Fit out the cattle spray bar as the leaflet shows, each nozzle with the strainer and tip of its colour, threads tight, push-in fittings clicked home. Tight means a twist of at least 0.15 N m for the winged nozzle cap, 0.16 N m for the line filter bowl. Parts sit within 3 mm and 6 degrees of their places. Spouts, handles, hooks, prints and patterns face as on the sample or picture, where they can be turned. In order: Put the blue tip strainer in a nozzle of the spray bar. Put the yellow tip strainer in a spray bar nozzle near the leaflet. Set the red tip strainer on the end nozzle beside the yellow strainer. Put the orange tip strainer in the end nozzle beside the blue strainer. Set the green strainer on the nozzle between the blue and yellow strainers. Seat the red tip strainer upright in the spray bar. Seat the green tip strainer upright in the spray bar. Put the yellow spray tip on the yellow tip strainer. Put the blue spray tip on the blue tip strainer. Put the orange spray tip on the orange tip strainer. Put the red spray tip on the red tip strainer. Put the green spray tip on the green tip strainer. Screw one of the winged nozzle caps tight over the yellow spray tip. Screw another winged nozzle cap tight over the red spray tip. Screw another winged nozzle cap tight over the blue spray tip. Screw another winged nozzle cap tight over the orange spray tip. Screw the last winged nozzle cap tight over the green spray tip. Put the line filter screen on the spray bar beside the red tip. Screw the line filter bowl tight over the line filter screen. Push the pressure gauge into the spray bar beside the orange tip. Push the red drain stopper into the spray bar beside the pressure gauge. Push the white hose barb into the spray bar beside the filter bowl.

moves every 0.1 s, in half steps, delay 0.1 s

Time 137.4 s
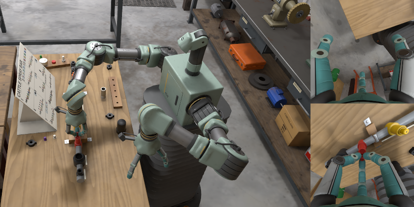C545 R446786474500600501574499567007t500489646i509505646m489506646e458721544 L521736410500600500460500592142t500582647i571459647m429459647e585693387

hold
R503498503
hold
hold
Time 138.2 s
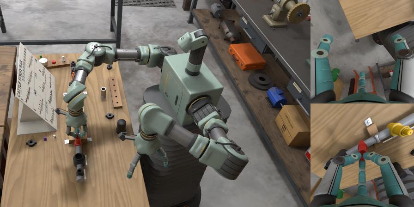C545 R446787475500600500574500568007t500489646i509505646m489506646e458722544 L521736410500600500460500592142t500582647i571459647m429459647e585693387

hold
R501498504
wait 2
R499500506
R499502506
R499506506
R501512506i490494494
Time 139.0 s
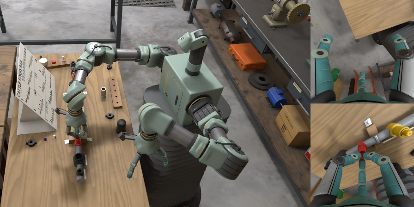C545 R446787475500600500574500568007t500489646i509505646m489506646e457722545 L521736410500600500460500592142t500582647i571459647m429459647e585693387

R501514504
R503514503
hold
hold
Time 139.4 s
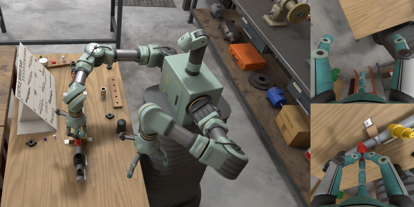C545 R445790475500600500574500568007t500489646i509505646m489506646e457723545 L521736410500600500460500592142t500582647i571459647m429459647e585693387

R501500504
hold
hold
Rt500504498i495497497m505497497
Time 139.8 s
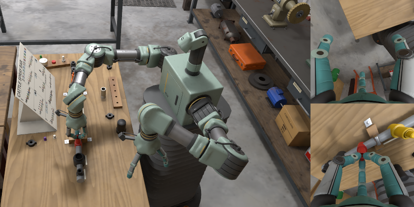C545 R446791475500600500574500568007t500489646i509505646m489506646e457724545 L521736410500600500460500592142t500582647i571459647m429459647e585693387

R501496504t500501500i499500500m501500500
Rt500499500i501501500m499501500
Rt500497500i502501500m498501500
Rt500497499i503501499m497501499
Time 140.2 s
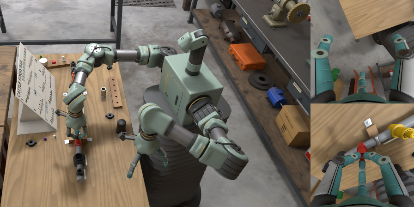C545 R445790475500600500574500568010t500487647i511506647m488507647e457724545 L521736410500600500460500592142t500582647i571459647m429459647e585693387

hold
Rt500498500i503501500m499501500
R502494502t500495501i505503501m497502501
R502478502m497503501
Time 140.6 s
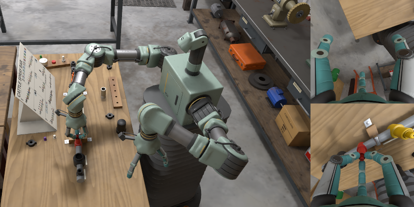C545 R445790475500600500574500568016t500484646i513507646m486508646e457724545 L521736410500600500460500592142t500582647i571459647m429459647e585693387

R502460510
R503450542t500498500
R504450583i501501500
R504464618
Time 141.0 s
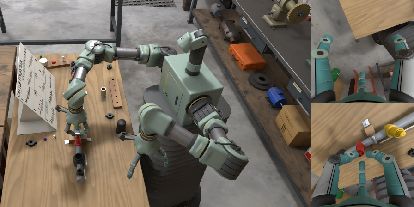C545 R446784479499600500574500568024t500480647i517510647m483510647e457720547 L521736410500600500460500592142t500582647i571459647m429459647e585693387

R506478636500502498500
R507492642
R507496642
R507498640
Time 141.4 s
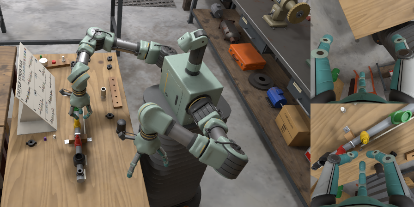C545 R446781502500600500574500567025t500479647i518510647m483510647e455717569 L521736410500600500460500592142t500582647i571459647m429459647e585693387

R507498640502500500500
R507498640
R507498640
R507498640
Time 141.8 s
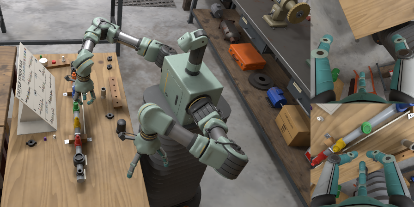C545 R447781526500600500574500567025t500479647i518510647m483510647e458717593 L521736410500600500460500592142t500582647i571459647m429459647e585693387

R507498640
R507498640500502500500
R507498640
R507498640
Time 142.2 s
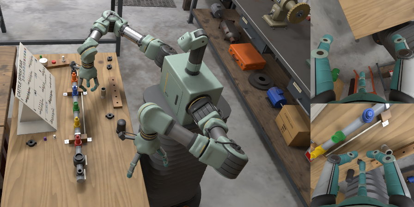C545 R448781551500600500574500567025t500479647i518510647m483510647e468719615 L521736410500600500460500592142t500582647i571459647m429459647e585693387

R509498639
R509498639
R508496638
R506496638
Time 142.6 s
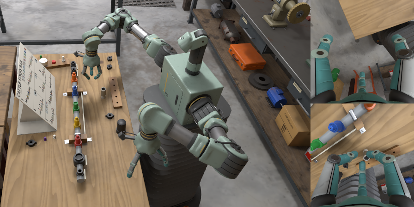C545 R448781576500600499575501567025t500479647i518510647m483510647e483723635 L521736410500600500460500592142t500582647i571459647m429459647e585693387

R506498638
R506500638
R508500638
R508500638502502500500
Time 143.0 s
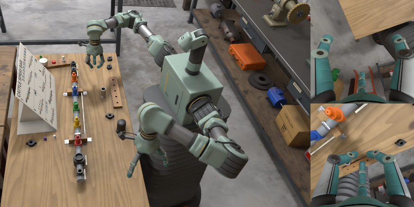C545 R449781600500600499575501566025t500479647i518510647m483510647e498730647 L521736410500600500460500592142t500582647i571459647m429459647e585693387

R508502638e566540528
R508504638e556538522
R506504638
R506506638
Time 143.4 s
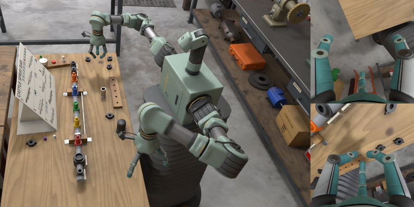C545 R450782625500600499576500566025t500479647i518510647m483510647e511738653 L521736410500600500460500592142t500582647i571459647m429459647e585693387

R508508638
R508510638
R508512636e517506504
R508516636e509504502
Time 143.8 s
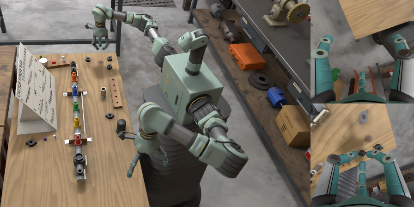C545 R450784649500600499575500566025t500479647i518510647m483510647e518740656 L521736410500600500460500592142t500582647i571459647m429459647e585693387

R507520634e496502499
R507526634
R506534628
R505548616502500502500
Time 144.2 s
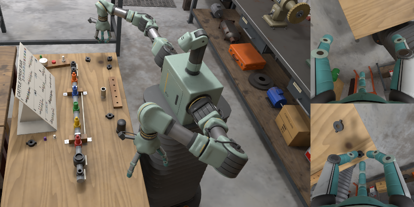C545 R451789673501600499575500566025t500479647i518510647m483510647e519741656 L521736410500600500460500592142t500582647i571459647m429459647e585693387

R506558599
R505554567502502502500
R504542536
R501522512
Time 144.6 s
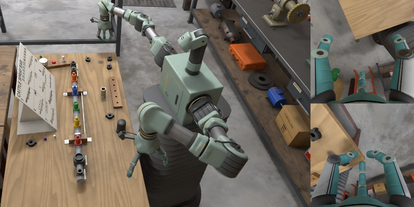C545 R452799690501600500576500565025t500479647i518510647m483510647e513739654 L520736411500600500460500592142t500582647i571459647m429459647e585693387

hold
R502498498
hold
hold
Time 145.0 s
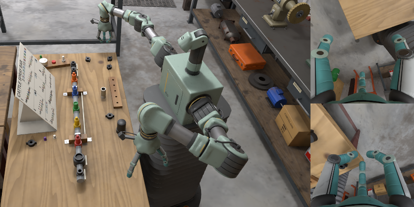C545 R452801690500600500576500565025t500479647i518510647m483510647e512739654 L521736410500600500460500592142t500582647i571459647m429459647e585693387

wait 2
R503496497
R505496495
hold
R503496495
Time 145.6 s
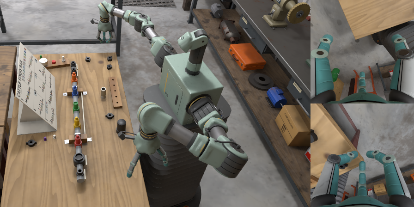C545 R452801690500600500576500565025t500479647i518510647m483510647e512739654 L521736410500600500460500592142t500582647i571459647m429459647e585693387

hold
hold
hold
B499499502
B497494509
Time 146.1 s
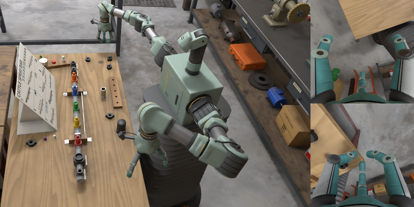C545 R452801690500600500576500565025t500479647i518510647m483510647e512739654 L521736410500600500460500592142t500582647i571459647m429459647e585693387

B492485521
B487475534
B483467546
B480460556
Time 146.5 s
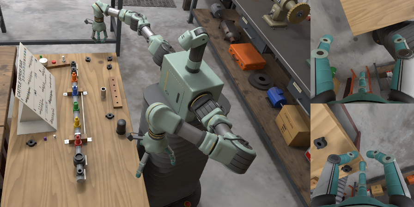C545 R441800687500600501571500570025t500479647i518510647m483510647e506739657 L530736413500600501454500589142t500582647i571459647m429459647e593693394

B477454564
B474449571
B473445576
B473443578
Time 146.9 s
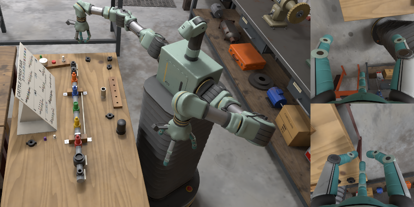C545 R412801682500600500556500583025t500479647i518510647m483510647e483739663 L552736430500600500437500578142t500582647i571459647m429459647e617693421

R500498502 B473443578
B474445577
B475448573
B477453566
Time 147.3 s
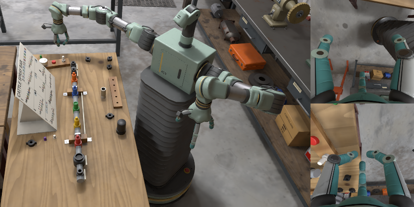C545 R379801667500600500536500593025t500479647i518510647m483510647e453739664 L573735454500600500421500562142t500582647i571459647m429459647e639693459

B479459558
B482466549
B486473538
B491482525
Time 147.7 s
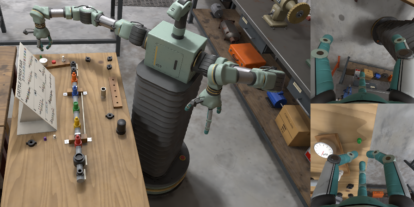C545 R359801651500600500520500598025t500479647i518510647m483510647e431739660 L585736473500600500412500548142t500582647i571459647m429459647e650693491

B496491512
hold
hold
hold
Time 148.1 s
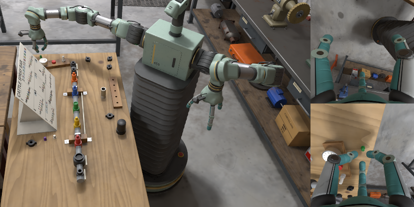C545 R355801648500600500517500599025t500479647i518510647m483510647e425739659 L587736477500600500411500545142t500582647i571459647m429459647e652693500

hold
hold
hold
hold
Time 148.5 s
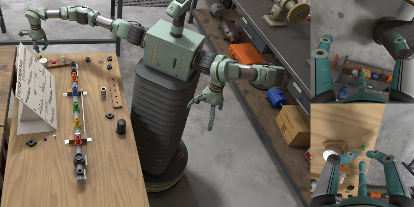C545 R355801648500600500517500599025t500479647i518510647m483510647e425739659 L587736477500600500411500545142t500582647i571459647m429459647e651693500

hold
hold
hold
hold
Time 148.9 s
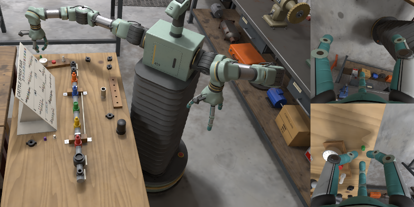C545 R355801648500600500517500599025t500479647i518510647m483510647e425739659 L587736477500600500411500545142t500582647i571459647m429459647e651693500

R508500506
R510502510
R510506510
R508510506
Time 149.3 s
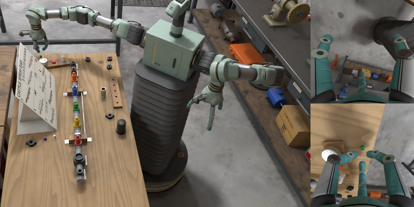C545 R356802649500600500517500599025t500479647i518510647m483510647e425740660 L587736477500600500411500545142t500582647i571459647m429459647e651693500

hold
hold
hold
hold
R500508500
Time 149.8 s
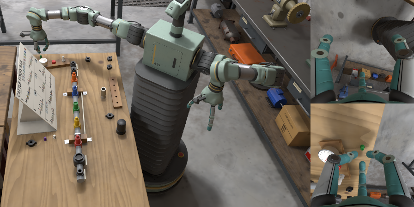C545 R356803649500600500517500599025t500479647i518510647m483510647e426740661 L587736477500600500411500545142t500582647i571459647m429459647e651693500

R498522498
R495538497
R493546495t500501500i499499500m501499500
R495544497t500504499i495497498m505497498
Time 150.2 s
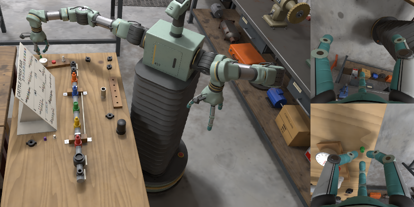C545 R356807649500600500517500599025t500479647i518510647m483510647e425740659 L587736477500600500411500545142t500582647i571459647m429459647e651693500

R498534500t500503500i498499500m502499500
R502520502t500503499i496498498m504497498
Rt500500501i500500501m499500501
hold
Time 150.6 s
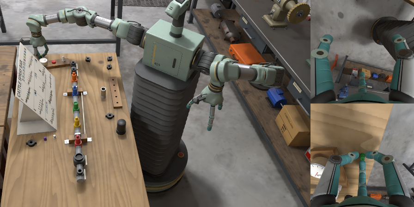C545 R355814648500600500517500599018t500483646i515509646m486509646e423740655 L587736477500600500411500545142t500582647i571459647m429459647e651693500

Rt500503500i498499501m502499501
Rt500506500i496498500m504498500
Ri495497500m505497500
Rt500505500i495497500m505497500
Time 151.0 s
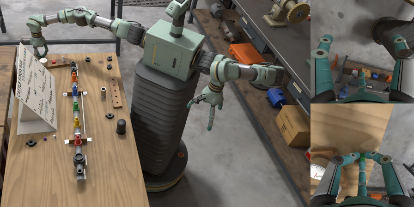C545 R355815648500600500517500599012t500486647i512507647m488507647e423740655 L587736477500600500411500545142t500582647i571459647m429459647e651693500

Rt500506500i495497500m505497500
Rt500503498i496498497m504498497
Rt500506496i492495494m508495494
Rt500509494i488493492m512493492
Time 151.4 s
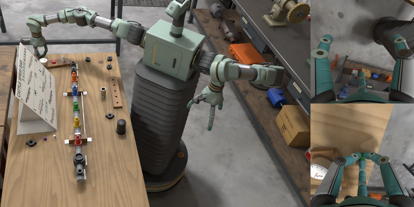C545 R355814648500600500517500599008t500488647i511506647m489506647e423740655 L587736477500600500411500545142t500582647i571459647m429459647e651693500

R502494502m511494493
R504476501t500508496i489494494m510494494
R506454499
R513420487
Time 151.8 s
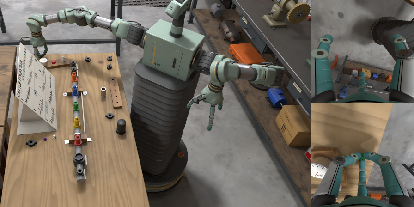C545 R355813648500600500517500599007t500489646i510506646m490506646e423740656 L587736477500600500411500545142t500582647i571459647m429459647e651693500

R521394473
R535382453500500500500
R547388436
R559404417
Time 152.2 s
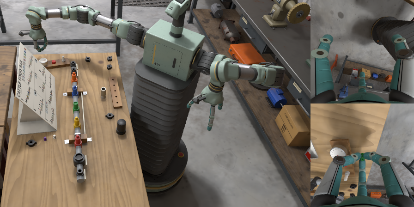C545 R358796643500600500517500599007t500489646i510506646m490506646e426739661 L587736477500600500411500545142t500582647i571459647m429459647e651693500

R567422405
R571440398
R574452393
R576464391
